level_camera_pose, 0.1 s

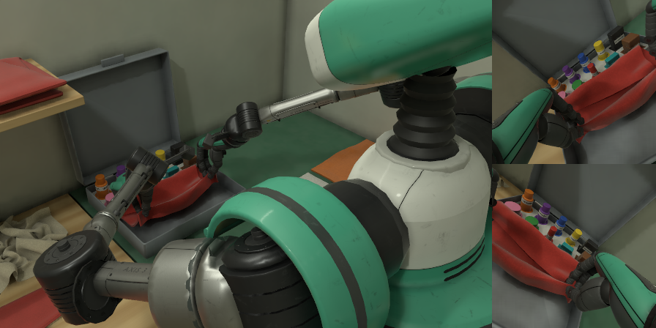R -89 721 1012, -7 100 -1, -70 -4 71, 0, tips 18 43 122, 23 57 125, 4 53 124, -10 43 56, -22 42 51. L -237 723 877, 1 100 6, 62 4 -78, 0, tips 16 -35 125, 25 -49 125, 7 -51 126, -10 -43 56, -22 -42 51. Base. Camera 789, 0 56 83, 100 0 0
R478680503493600499430496571000t500500500i500500500m500500500r500500500l500500500 L441681469501600506562504422000t500500500i500500500m500500500r500500500l500500500 B500500500

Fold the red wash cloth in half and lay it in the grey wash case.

R478674502493600499430496572000t501525487i497483493m501488493 L441674469502600506562504422000t504463482i493517492m497518489
